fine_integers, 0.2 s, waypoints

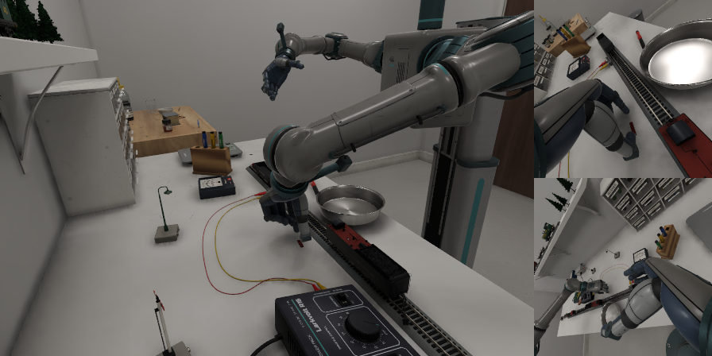R 455 3 282, -31 93 -20, 85 17 -50, 93, tips 15 -10 122, 21 103 119, 4 105 123, -13 105 119, -28 101 98. L 469 397 18, -14 5 -99, -30 95 9, 22, tips 15 -10 112, 22 -58 119, 6 -36 87, -9 -31 78, -18 -32 70. Camera 523 945 364, 0 -92 -38, -100 3 -5
45520,332,28157,-14042,-11267,-5087,9310,1482,-971,12204,2128,10338,11906,394,10507,12291,-1256,10536,11947,-2836,10150,9843,46937,39728,1793,4718,-29725,-1095,2204,1506,-1036,11191,2165,-5837,11936,648,-3642,8664,-868,-3149,7815,-1804,-3195,7025

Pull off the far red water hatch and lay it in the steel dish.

45500,338,28159,-14043,-11275,-5086,9310,1482,-970,12204,2128,10337,11907,393,10506,12291,-1256,10535,11947,-2836,10149,9843,46938,39728,1193,4769,-29744,-1068,1911,1514,-1040,11191,2065,-5137,11736,676,-3595,8654,-878,-3122,7787,-1834,-3273,7081
